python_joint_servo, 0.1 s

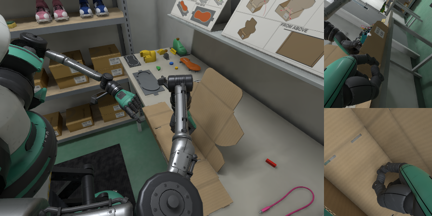R joints 87 16 -79 82 74 -99 53, 473 0 891, -57 -17 -80, 80 11 -59, 0, tips 33 78 95, 29 109 121, 5 41 64, -10 37 59, -22 38 54. L joints 80 94 -104 123 166 -26 -129, 397 215 845, 45 -34 -83, -13 89 -44, 0, tips 33 -78 94, 29 -109 121, 5 -41 64, -10 -38 59, -22 -38 54. Torso joints 219. Base. Camera 305 -367 1371, 27 72 -64, 92 -38 -4
right.servo_j([1.511, 0.280, -1.374, 1.433, 1.296, -1.733, 0.922])
right.gripper.move(0.000)
right.move_thumb(0.033, 0.078, 0.095)
right.move_index(0.029, 0.109, 0.121)
right.move_middle(0.005, 0.041, 0.064)
right.move_ring(-0.010, 0.037, 0.059)
right.move_little(-0.022, 0.038, 0.054)
left.servo_j([1.396, 1.645, -1.823, 2.155, 2.890, -0.446, -2.251])
left.gripper.move(0.000)
left.move_thumb(0.033, -0.078, 0.094)
left.move_index(0.029, -0.109, 0.121)
left.move_middle(0.005, -0.041, 0.064)
left.move_ring(-0.010, -0.038, 0.059)
left.move_little(-0.022, -0.038, 0.054)
torso.move(0.219)
base.move(0.000, 0.000, 0.000)

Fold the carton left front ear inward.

right.servo_j([1.502, 0.267, -1.382, 1.406, 1.305, -1.736, 0.906])
right.move_thumb(0.033, 0.078, 0.094)
right.move_index(0.032, 0.117, 0.118)
right.move_middle(0.005, 0.040, 0.065)
left.servo_j([1.770, 1.646, -2.215, 2.134, 2.900, -0.442, -2.254])
left.move_middle(0.005, -0.040, 0.064)
left.move_little(-0.021, -0.038, 0.054)
